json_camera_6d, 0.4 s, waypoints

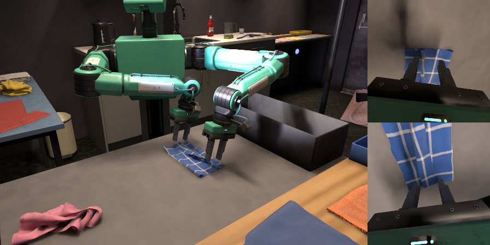R -14 60 1101, -18 94 28, -81 1 -59, 40. L 103 118 942, -19 95 26, -81 0 -59, 40. Base. Camera 534, -2 -92 -40
{"right": {"position": [-0.014, 0.060, 1.101], "rotation": [0.558, 0.331, -0.761, -0.810, 0.014, -0.587], "gripper": 0.040}, "left": {"position": [0.103, 0.118, 0.942], "rotation": [0.556, 0.323, -0.766, -0.809, -0.004, -0.588], "gripper": 0.040}, "base": [0.000, 0.000, 0.000]}

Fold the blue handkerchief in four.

{"right": {"position": [-0.014, 0.058, 1.079], "rotation": [0.558, 0.330, -0.761, -0.822, 0.098, -0.561], "gripper": 0.002}, "left": {"position": [0.092, 0.124, 0.933], "rotation": [0.547, 0.477, -0.688, -0.808, 0.087, -0.582], "gripper": 0.030}, "base": [0.000, 0.000, 0.000]}
